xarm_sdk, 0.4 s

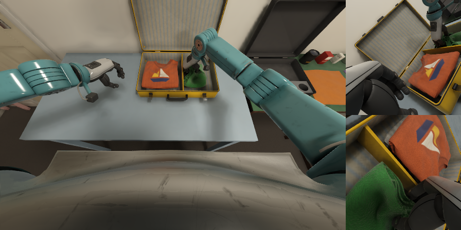R 628 -118 53, 25 -47 -85, 24 88 -41, 8, tips 16 37 124, 21 60 124, 4 60 125. L 451 228 178, 24 -10 -97, -89 38 -26, 28, tips 15 -25 124, 21 -68 125, 4 -69 125. Base. Head 1 66. Camera 129 0 554, 41 0 -91, 1 -100 0
right.set_servo_cartesian([627.6, -118.5, 52.9, -154.0, 19.3, 173.8])
right.set_gripper_position(73)
right.move_thumb(16.3, 36.9, 123.6)
right.move_index(20.8, 60.3, 124.3)
right.move_middle(3.8, 60.0, 124.7)
left.set_servo_cartesian([451.2, 228.0, 177.6, -165.0, 0.1, -113.0])
left.set_gripper_position(251)
left.move_thumb(15.2, -25.1, 124.1)
left.move_index(21.1, -67.9, 125.1)
left.move_middle(3.7, -68.8, 125.4)
base.move(0.0, 0.0, 0.0)
head.move(0.5, 66.1)

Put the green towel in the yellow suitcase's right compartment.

right.set_servo_cartesian([626.9, -130.4, 44.2, -159.2, 18.6, 172.1])
right.set_gripper_position(0)
right.move_thumb(15.9, 46.5, 120.1)
right.move_index(20.4, 56.0, 123.4)
right.move_middle(4.1, 57.8, 123.5)
left.set_servo_cartesian([451.1, 227.8, 177.4, -165.0, 0.1, -113.0])
left.set_gripper_position(250)
left.move_thumb(15.1, -24.7, 124.3)
left.move_index(21.2, -67.8, 125.1)
base.move(0.0, 0.2, 0.0)
